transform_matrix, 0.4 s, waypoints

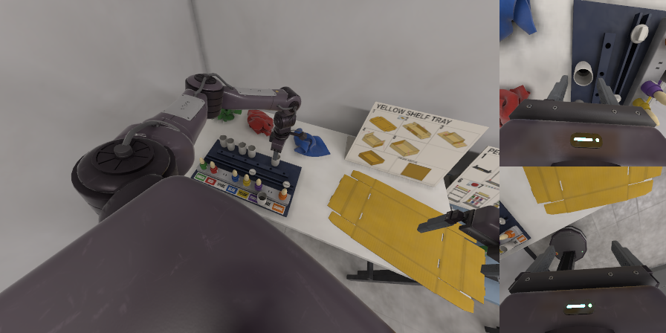R 452 -239 1140, 0 0 -100, 0 -100 0, 110. L 553 296 900, 0 0 -100, -93 -36 0, 56. Base. Head 44 57. Camera 107 49 1541, 39 38 -84, 69 -72 0
right matrix: 1.000 0.000 -0.002 0.452 0.000 -1.000 0.000 -0.239 -0.002 0.000 -1.000 1.140; gripper: 0.110
left matrix: 0.359 -0.933 -0.002 0.553 -0.933 -0.359 -0.001 0.296 0.001 0.002 -1.000 0.900; gripper: 0.056
base: 0.000 0.000 0.000
head: 0.766 0.994

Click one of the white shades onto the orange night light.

right matrix: 1.000 0.000 -0.003 0.452 0.000 -1.000 0.001 -0.239 -0.003 -0.001 -1.000 1.140
left matrix: 0.355 -0.935 0.000 0.552 -0.935 -0.355 -0.001 0.297 0.001 0.000 -1.000 0.860
head: 0.764 0.994
